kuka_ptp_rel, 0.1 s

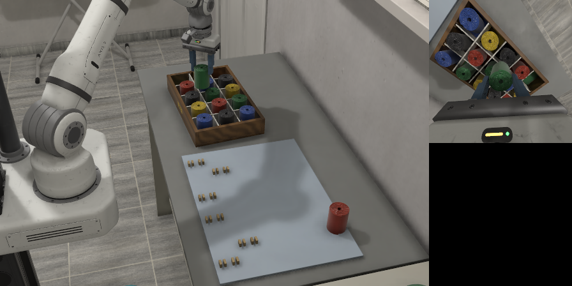R joints -45 43 83 0 54 -7, 504 438 944, 0 0 -100, -79 61 0, 49. Torso joints 521. Base. Camera 178 -1071 1804, 19 78 -60, 97 -24 -1

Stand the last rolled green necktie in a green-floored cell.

PTP_REL {A1 -1.89, A2 1.54, A3 -3.21, A4 0.00, A5 1.68, A6 1.89}
GRIP(46.4)
